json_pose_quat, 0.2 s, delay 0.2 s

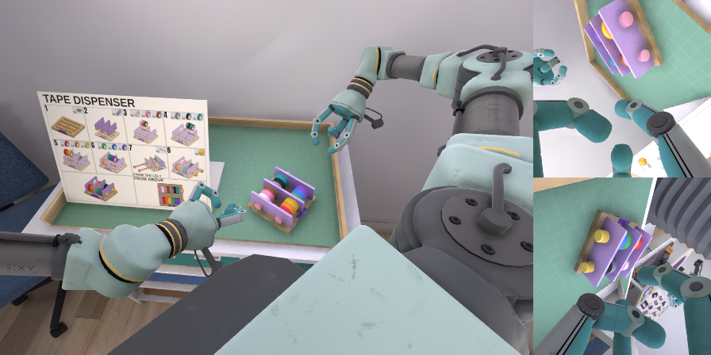R 360 -479 158, -15 75 -64, -11 63 77, 38, tips 0 28 103, 23 13 147, -23 13 147. L 359 -175 159, 22 -82 -53, -13 51 -85, 9, tips 0 0 147, 16 -10 108, -16 -10 108. Base. Head -39 51. Camera 84 -51 626, 49 -39 -78, -63 -78 0
{"right": {"position": [0.360, -0.479, 0.158], "rotation": [0.043, 0.082, -0.902, -0.421], "gripper": 0.038, "thumb": [0.000, 0.028, 0.103], "index": [0.023, 0.013, 0.147], "middle": [-0.023, 0.013, 0.147]}, "left": {"position": [0.359, -0.175, 0.159], "rotation": [0.064, -0.113, 0.867, -0.481], "gripper": 0.009, "thumb": [0.000, 0.000, 0.147], "index": [0.016, -0.010, 0.108], "middle": [-0.016, -0.010, 0.108]}, "base": [0.000, 0.000, 0.000], "head": [-0.683, 0.891]}

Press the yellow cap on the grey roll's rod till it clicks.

{"right": {"position": [0.362, -0.483, 0.174], "rotation": [0.045, 0.082, -0.902, -0.422], "index": [0.023, 0.014, 0.147]}, "left": {"position": [0.359, -0.175, 0.160], "thumb": [0.000, 0.000, 0.148], "index": [0.016, -0.010, 0.109]}, "head": [-0.681, 0.891]}
